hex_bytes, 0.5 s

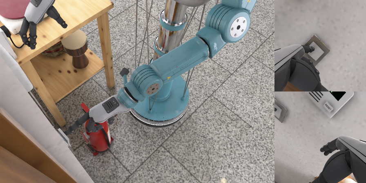R -254 555 513, 0 100 0, -71 0 -70, 96, tips 15 -12 123, 21 106 124, 4 106 125. L -109 697 270, -32 92 -22, 76 39 52, 84, tips 15 12 123, 25 -136 105, 5 -38 105. Camera 1756, 3 87 50, 100 -3 0

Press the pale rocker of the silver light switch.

8008008008008008000008008008008008008008008008007F87DA80980080080016B80080080080C7B87B8800800800
